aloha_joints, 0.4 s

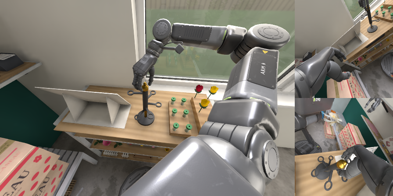R joints -46 115 55 107 141 -73 -63, 357 -247 292, 0 0 -100, -9 100 0, 42, tips 15 18 125, 23 75 126, 6 75 126, -10 41 66, -22 39 60. L joints 132 82 -89 118 119 -86 0, 312 300 402, 0 0 -100, -71 71 0, 46, tips 15 -16 124, 24 -77 126, 6 -77 125, -10 -40 66, -22 -39 60. Torso joints 377. Base. Head -35 47. Camera 56 -46 589, 56 -40 -73, -58 -82 0
[2.306, 1.429, -1.560, 2.052, 2.070, -1.507, -0.008, 0.48, 0.015, -0.016, 0.124, 0.024, -0.077, 0.126, 0.006, -0.077, 0.125, -0.010, -0.040, 0.066, -0.022, -0.039, 0.060, -0.798, 2.003, 0.961, 1.868, 2.454, -1.269, -1.105, 0.43, 0.015, 0.018, 0.125, 0.023, 0.075, 0.126, 0.006, 0.075, 0.126, -0.010, 0.041, 0.066, -0.022, 0.039, 0.060, 0.377, 0.000, 0.000, 0.000, -0.617, 0.812]

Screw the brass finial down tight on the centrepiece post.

[2.305, 1.428, -1.560, 2.052, 2.070, -1.507, -0.008, 0.48, 0.015, -0.016, 0.125, 0.024, -0.077, 0.126, 0.006, -0.078, 0.126, -0.010, -0.040, 0.066, -0.021, -0.039, 0.060, -0.808, 1.999, 0.953, 1.876, 2.446, -1.255, -1.113, 0.43, 0.015, 0.019, 0.125, 0.023, 0.075, 0.126, 0.006, 0.075, 0.126, -0.010, 0.041, 0.066, -0.021, 0.039, 0.059, 0.377, 0.000, 0.000, 0.000, -0.616, 0.812]
